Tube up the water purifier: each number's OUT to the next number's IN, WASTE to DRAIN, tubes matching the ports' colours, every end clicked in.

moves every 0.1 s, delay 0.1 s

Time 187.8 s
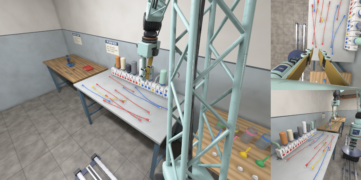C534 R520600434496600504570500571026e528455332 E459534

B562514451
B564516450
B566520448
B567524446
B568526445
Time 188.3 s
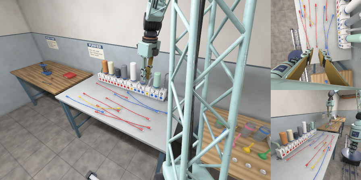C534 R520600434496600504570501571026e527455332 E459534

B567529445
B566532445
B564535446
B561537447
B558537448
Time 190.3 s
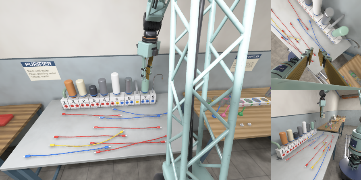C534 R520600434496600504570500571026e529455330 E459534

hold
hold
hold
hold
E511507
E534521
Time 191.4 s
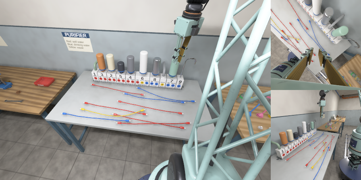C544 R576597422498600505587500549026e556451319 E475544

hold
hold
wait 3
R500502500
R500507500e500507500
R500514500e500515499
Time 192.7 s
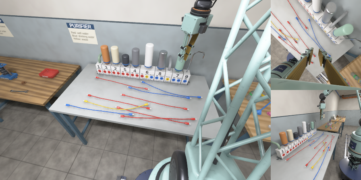C545 R579598421498600505588500547026e557453319 E476545

R500520500e500520500
R500519500e500520499
R500520500e500520499
R500520499e500520500
R500520500e500520500
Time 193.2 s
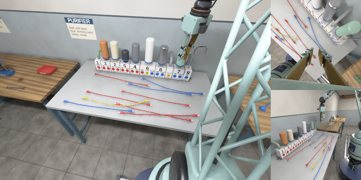C545 R579598421498600505588500547026e557452319 E476545

R500520500e500520499
R500519500e500520499
R500519500e500520499
R500517500e500520498
R500512500e499517497
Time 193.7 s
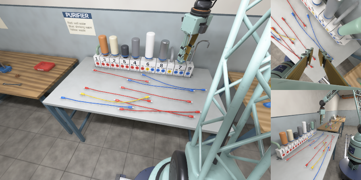C545 R579598421498600505588500548026e557452319 E476545

hold
hold
hold
hold
hold
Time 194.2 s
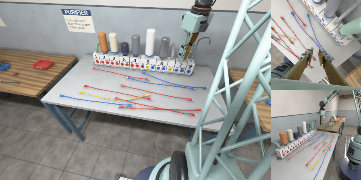C545 R579596421498600505588500547026e557451318 E476545

R489505500501497500500
R476509501501495501500
R461514501502492501500
R451518501503489502500
R444520501503487503500
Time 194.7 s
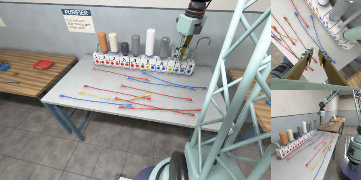C545 R567601421497600506583499556026e552451319 E476545

R441522502503486503500
R441522501503486504500
R440521501503487505500
R441521501503487505500
R440522502502486505500
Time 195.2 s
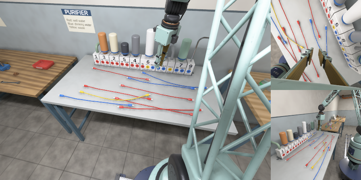C545 R535613422491599510567499574026e542453325 E476545

R441522501502486505500
R441522502502486506500
R441521502502486506500
R442522503502487506500
R444523502502487506500
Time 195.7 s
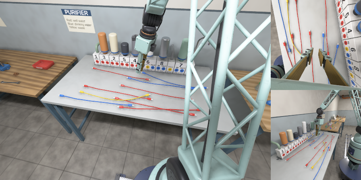C545 R504625424484598509546499589026e530458335 E476545

R448525502502488506500
R455531502501490505500
R464534502501492505500
R479530501501495504500
R493522500
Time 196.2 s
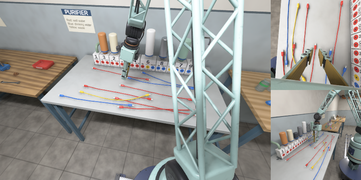C545 R480641425477597507528500596026e519467348 E476545

R499511499
hold
hold
R500500501
hold
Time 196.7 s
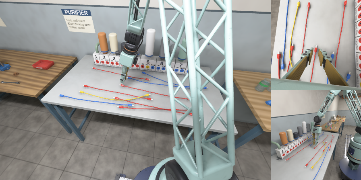C545 R479645425475597507528500596026e519468350 E476545

hold
R500510500
R500520500
R499527500
R499526499
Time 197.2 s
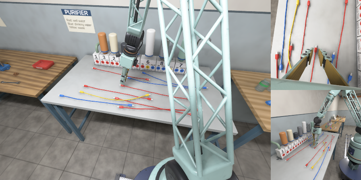C545 R479651425475597507528500596026e518472355 E476545

R500520500
R500513500
R500505500
R500502500
R500502500500499500490
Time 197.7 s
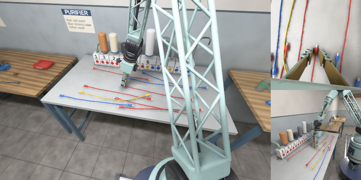C545 R479658425475597507528500596026e517475360 E476545

R500502500500499500490
R500502500500500500490
hold
R500501500500500500484
hold
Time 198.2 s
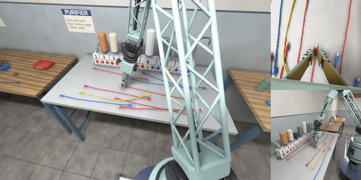C545 R479658425475597507527500596016e517475360 E476545

hold
hold
hold
hold
R500489501
R499476501
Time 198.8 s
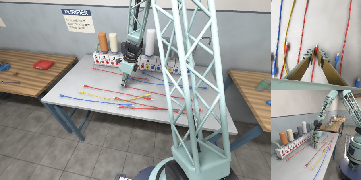C545 R479658424475597507527500596014e517475358 E476545

R496461503500503500500
R491457507499506500500
R483461515499512500500
R474471524500519500500
R469483528500522500500
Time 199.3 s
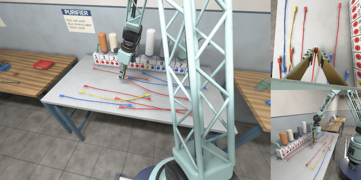C545 R474638430476597510540500591014e516467347 E476545

R468491528501523501500
R468497528501523501500
R469499527502522501500
R470500528502522501500
R470501527502522501500
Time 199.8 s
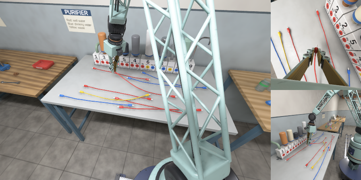C545 R458634445483597518575500566014e504472351 E476545

R469500527502522501500
R469500527502522500500
R469501529502523500500
R468501529502524501500
R465502532502525501500
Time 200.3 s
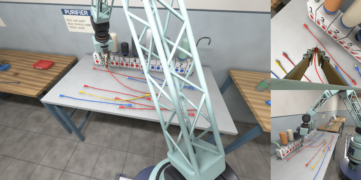C545 R441634460493597524596500529014e491483358 E476545

R463503535502526500500
R464508537502526500500
R469514536503524500500
R480522531503516501500
R492529524503507501500
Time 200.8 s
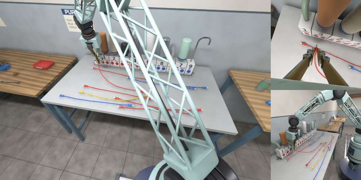C545 R423638479505597524599499483014e474504371 E476545

R501527518
R503521515502500502500
R503511510
R502505504
hold
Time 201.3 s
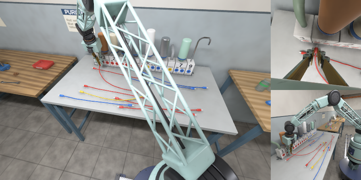C545 R423649487505597526598500480014e473511377 E476545

hold
R500500500
R501500504498500499500
R502500507
R502501509
